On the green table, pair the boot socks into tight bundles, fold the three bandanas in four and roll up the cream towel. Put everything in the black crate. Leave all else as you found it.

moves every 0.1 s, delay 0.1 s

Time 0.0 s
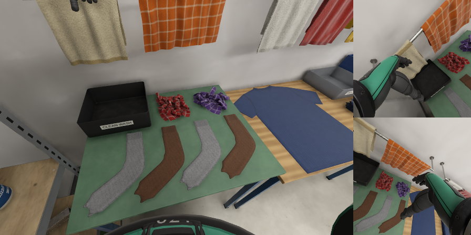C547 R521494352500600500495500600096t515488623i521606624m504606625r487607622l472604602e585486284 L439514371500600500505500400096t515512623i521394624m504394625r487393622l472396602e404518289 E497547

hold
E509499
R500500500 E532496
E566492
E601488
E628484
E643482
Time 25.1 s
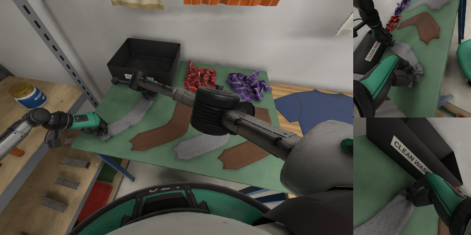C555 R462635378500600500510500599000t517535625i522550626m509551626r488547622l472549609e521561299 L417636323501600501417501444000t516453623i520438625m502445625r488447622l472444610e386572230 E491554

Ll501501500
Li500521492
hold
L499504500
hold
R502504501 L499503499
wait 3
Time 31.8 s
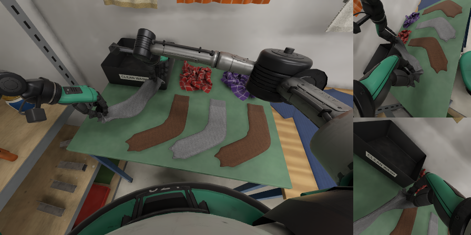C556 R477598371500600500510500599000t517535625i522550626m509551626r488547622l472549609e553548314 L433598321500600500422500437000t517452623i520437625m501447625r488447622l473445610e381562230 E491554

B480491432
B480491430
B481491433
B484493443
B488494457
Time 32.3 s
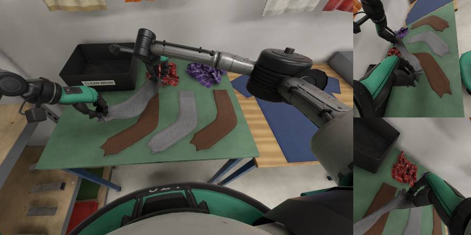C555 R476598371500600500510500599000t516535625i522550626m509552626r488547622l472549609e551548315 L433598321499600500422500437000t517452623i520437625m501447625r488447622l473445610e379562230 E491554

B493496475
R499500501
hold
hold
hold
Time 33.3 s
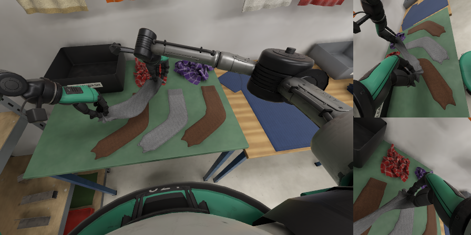C555 R477598371500600500509500600000t516535625i522550626m509552626r488547622l472549609e555548313 L434598321499600500422500437000t517452623i520437625m501448625r488447622l473445610e380562232 E491554

R513500499500497500500 L520500497500497500500
R516500499500496500500 L524500496
R517500499500496500500 L525500495500497500500
R517500499500496500500 L526500495500497500500
R516500499499497500500 L526499496500497500500
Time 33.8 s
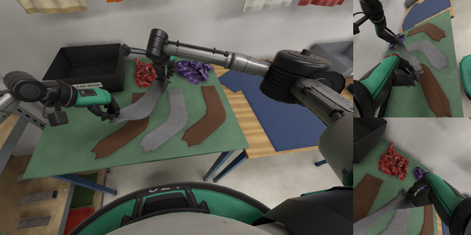C555 R484598371500600500504500600000t516535625i522550626m509552626r488547622l472549609e562548312 L445598319499600500425500433000t517452623i520437625m501448625r488447622l473445610e382565234 E491554

R516500499499497500500 L526500496500497500500
R517500500500496500500 L526500496500497500500
R517500500500496500500 L526500496500497499500
R517500499500496500500 L526500496500498499500
R516500499500496500500 L526501495500497500500
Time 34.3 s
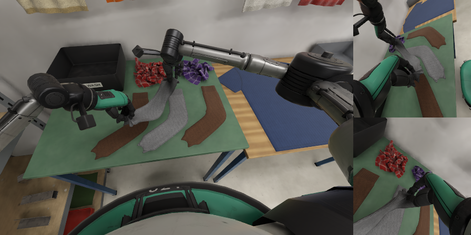C555 R493598370500600500497500600000t516535625i522550626m509552626r488547622l472549609e572549311 L458598317500600500429500430000t517452623i520437625m501448625r488447622l473445610e387571239 E491554

R517501499500496500500e519496495 L526500496501497500500
R516501500500496500500 L526500496500497500500
R517501500500496500500 L526500496500497500500
R516501499499496500500 L526501496500497500500
R516501499499496500500 L526502496500497500500
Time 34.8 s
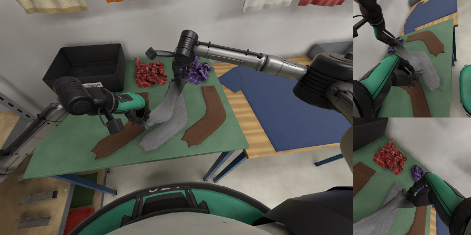C555 R501599370500600500490500600000t516535625i522550626m509552626r488547622l472549609e580548308 L471599315500600500433500426000t517452623i520437625m501448625r488447622l473445610e394577244 E491554

R516501500500496500500 L526502495500497500500
R517502500500496500500 L526501496500497500500
R516502499500496500500 L526502496500497500500
R516502500500496501500 L525503496500497500500
R515503500500496501500 L525504496501497500500
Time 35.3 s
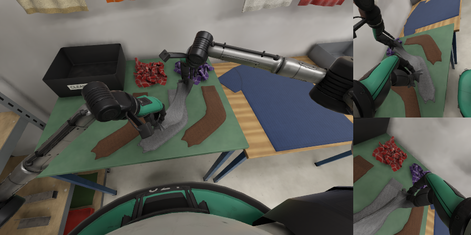C555 R509600370500600500483500599000t517535625i522550626m509552626r488547622l472549609e588547305 L484600313500600500437500423000t517452623i520437625m501447625r488447622l473445610e403583250 E491554

R516505500500496500500 L525504496501497500500
R515508500500496500500 L525507496500497499500
R513511501500497500500 L522510497
R508517501500498500500 L513517498500498500500
R502522501 L504522500
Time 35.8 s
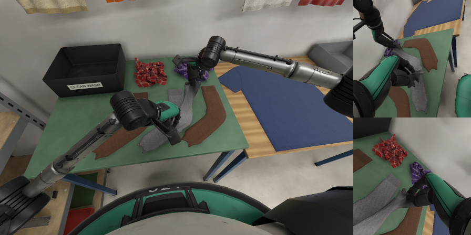C555 R516604371500600500477500597000t517535625i522550626m509552626r488547622l472549609e594548301 L496604312500600500440500420000t517452623i520437625m501447625r488447622l473445610e412588254 E491554

R498526501e495506501 L498525500
R494524502 L494525501
R489520504 L488521503
R483517505 L483518506
R480515506 L480515507
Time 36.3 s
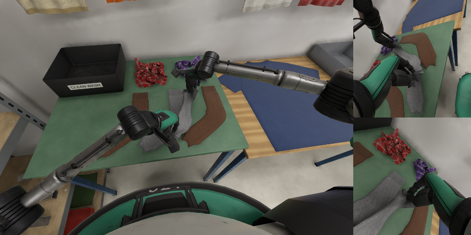C555 R514615372500600500477500597000t517535625i522550626m509552626r488547622l472549609e592551301 L493616312500600500441500419000t517452623i520437625m501447625r488447622l473445610e410589249 E491554

R479515507 L479515507
R481516507 L480516507
R482517506 L481517506
R483519505 L483518505
R484519505 L484519505
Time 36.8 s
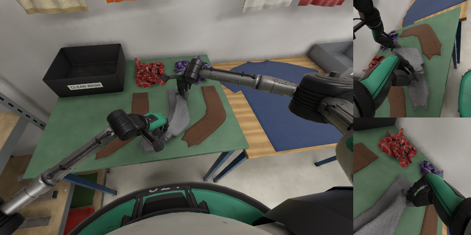C555 R504624375500600500477500597000t517535625i522550626m509552626r488547622l472549609e581556305 L484624316500600500441500419000t517452623i520437625m501447625r488447622l473445610e404586244 E491554

R487518505 L487518505
R490516504 L490517504
R493513502 L493513502
R496509501 L495510501
R498505500
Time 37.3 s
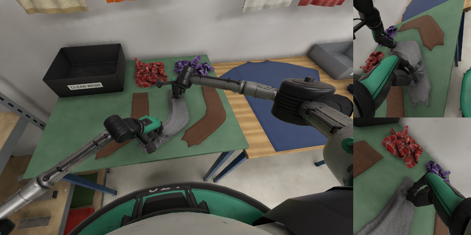C555 R498632377500600500477500597000t517535625i522550626m509552626r488547622l472549609e573561306 L478632318500600500441500419000t517452623i520437625m501447625r488447622l473445610e401585241 E491554

hold
R500500500
L500500500
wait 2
R500501502500500499500t504544475i497476487m496487493r500501500 L499501499i500521491
R499502503t502530486i498491496m496496497r499509501l498508502 L498503498499501500500t502480488i500513495m503504497r500494501l498493501
R499502504t499500498i500511500m496514500r498524502l497520503 L497503497t499511500i500495500m502486501r499482502l498481501
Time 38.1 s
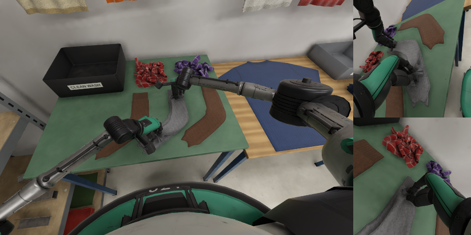C555 R498633377500600500477500597000t517535625i521550626m509551626r488547622l472549609e572561306 L478633318500600500441500419000t517452623i520437625m501447625r488447622l473445610e401585240 E491554

R499501504t499479499i501528500m496530502r499533501l500532500 L497501497t498533502i500483500m501473500r499473500l499476500
R500500504t499472500i500527500m498526500r500522499 L497500497t497539502i500481501m501478500r501482499
R499499504t499475500i500523499m499518499r502509498 L497500498t498530501i501482500m501482499r501490498l501488499
R500499504t499490500i500509499m499506498r501505498l502506499 L497500498t499512500i500489500m501493500r501494499l501493499
R500500504t500498500i500502499m500502499 L497500497t500502500i500494499
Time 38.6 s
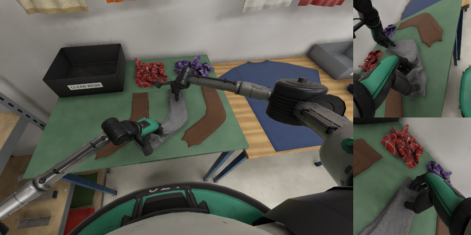C555 R498634379500600500477500597052t515513624i521580626m504580626r487578622l471582610e570561306 L476634316500600500440500420052t515487625i521418626m504422625r488422622l471420610e400584239 E491554

R499500504 L497500497r500497500
R499499504t500501500 L497500497i500500499
R499499504e498496503 L497500497t500499500i500503500
R500500504 L497500497i500505501
R499500504 L497500497
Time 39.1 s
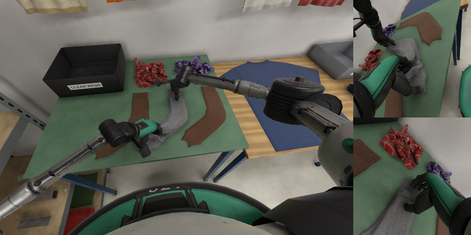C555 R497634381500600500477500597056t515512624i521582625m504582625r487582621l473584610e568561307 L475634315500600500440500420058t515489625i521413624m504418625r488418622l472415609e398583238 E491554

R500499504 L497499498i500503501
R500499504 L497500497i500502500
R500500503 L497500497
R499500503 L497500497
R499499504 L497500497
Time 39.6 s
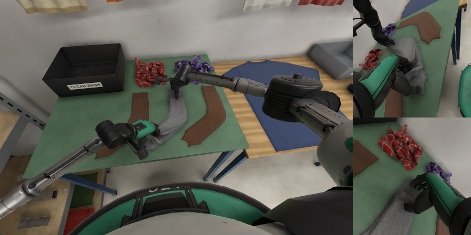C555 R497634383500600500477500597055t515512624i521582625m504582625r487582621l473584610e566560307 L473634314500600500440500420055t515488625i521418625m504418625r488418622l472415609e397582236 E491554

R499499504 L497500497
R499499504 L498499498
R500496502 L499496499
R501490501 L499491499
R507479501 L500484499500503500500
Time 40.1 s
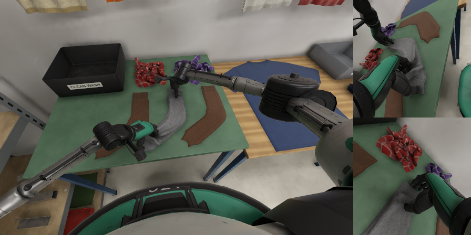C555 R497633385500600500477500597055t515512624i521582625m504582625r487582621l473584610e565560308 L472633312500600499440500420055t515488625i521418625m504418625r488418622l472415609e395581235 E491554

R514469502 L500478500500506500500
R519460502 L500473500500508500500
R520456502 L500472500500508500500
R520458502e523479500 L501479500500508500500
R517463502 L500488500500508500500
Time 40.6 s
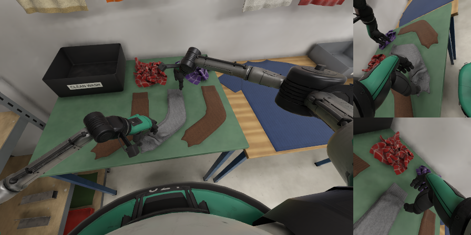C555 R503617386500600500477500597055t515512624i521582625m504582625r487582621l473584610e575554308 L472622312500600500433500426055t515488625i521418625m504418625r488418622l472415609e392577238 E491554

R510477501 L500495500
hold
R500499500
hold
hold
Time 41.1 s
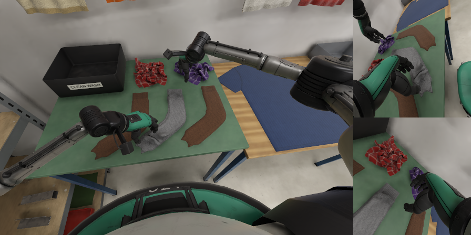C555 R508607386500600500477500597055t515512624i521582625m504582625r487582621l473584610e580549308 L472619312500600500428500431055t515488625i521418625m504418625r488418622l472415609e391576240 E491554

L501503501t500504500i500496500m500496500r500496500l501498500
L502507501500501500500
L503512502
L503516502500501500500l500498500
L504518503500501500500
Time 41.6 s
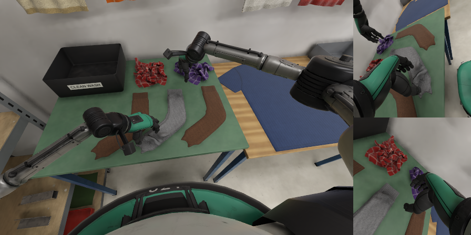C555 R508607387500600500477500597055t515512624i521582625m504582625r487582621l473584610e579549308 L473623313500600500427500432062t515492625i521415625m504414625r488414622l473413609e392577240 E491554

L504519503500502500500
L504518503
L503516502500501500500
L503512502500501500500
L502508501
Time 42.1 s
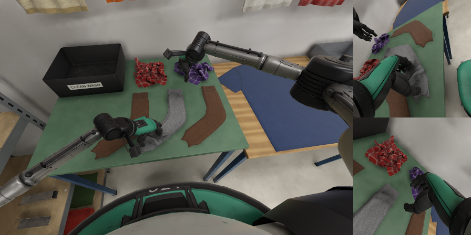C555 R508607387500600500477500597055t515512624i521582625m504582625r487582621l473584610e579549308 L475632314500600499426500433063t515492625i521414625m504414625r488414622l473412609e395580241 E491554

L501504501
hold
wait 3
L500501500
L500502500
L500503499
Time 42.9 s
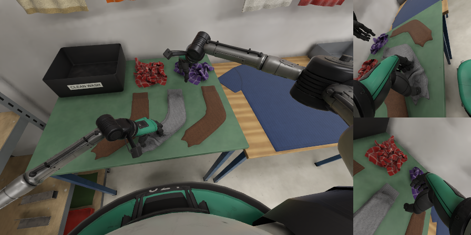C555 R508607387500600500477500597055t515512624i521582625m504582625r487582621l473584610e579549308 L475633315500600500425500434063t515492625i521414625m504414625r488414622l473412609e396581241 E491554

L500503499
L500503500
L500503500
L500503500
hold
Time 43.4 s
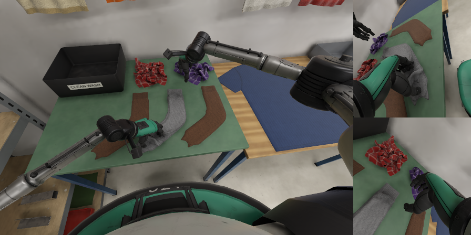C555 R508607387500600500477500597055t515512624i521582625m504582625r487582621l473584610e579549308 L475635315500600500425500434062t515492625i521415625m504415625r488414622l473412609e396581241 E491554

hold
Lt500496500i500504500m500504500r500504500l500504500
Lt500495500i500505500m500505500r500505500l500505500
Li500505500r500505500
Lt500496500i500505500m500505500r500505500l500504500
Lt500496500i500505500m500505500r500505500l500504500
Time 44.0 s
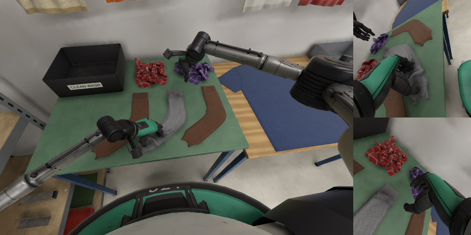C555 R508607387500600500477500597055t515512624i521582625m504582625r487582621l473584610e579549308 L475635315501600500425501434054t515488625i521418625m504419625r488419622l473417609e396581241 E491554

Lt500496500i500505500r500505500l500504500
Lt500496500i500505500m500504500r500505500l500504500
Lt500496500i500505500m500504500r500505500l500504500
Lt500496500m500504500r500505500l500504500
Lt500496499i500505500m500504500r500505500l500504500
